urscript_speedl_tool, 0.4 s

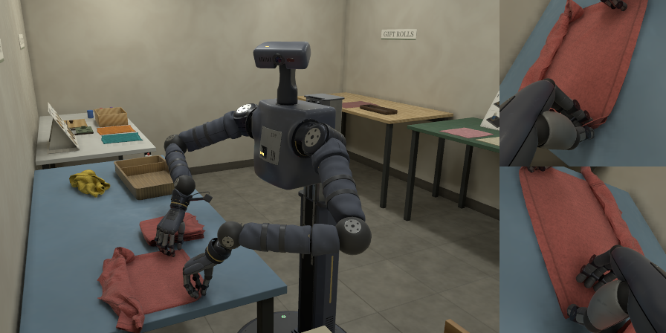R -261 707 1338, -1 100 -1, -39 -1 -92, 33, tips 15 23 124, 21 71 126, 4 71 126, -12 71 121, -27 73 109. L -150 707 1094, 0 100 -1, 95 0 -32, 0, tips 15 -39 126, 21 -52 126, 3 -53 126, -12 -47 122, -28 -49 109. Base. Camera 724, 0 30 96, 100 1 0

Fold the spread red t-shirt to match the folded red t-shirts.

speedl(in_tool([0.000, 0.000, 0.009, 0.00, 0.00, 0.00]), a=5) # right
rq_move(180) # right
set_thumb([0.000, 0.011, -0.001]) # right
set_index([-0.001, -0.013, -0.002]) # right
set_middle([0.000, -0.013, -0.001]) # right
set_ring([0.000, -0.010, 0.000]) # right
set_little([0.000, -0.011, -0.001]) # right
speedl(in_tool([0.000, 0.000, 0.000, 0.00, 0.00, 0.00]), a=5) # left
rq_move(255) # left
set_thumb([0.000, 0.000, 0.000]) # left
set_index([0.000, 0.000, 0.000]) # left
set_middle([0.000, 0.000, 0.000]) # left
set_ring([0.000, 0.000, 0.000]) # left
set_little([0.000, 0.000, 0.000]) # left
set_base([0.000, 0.000, 0.000])
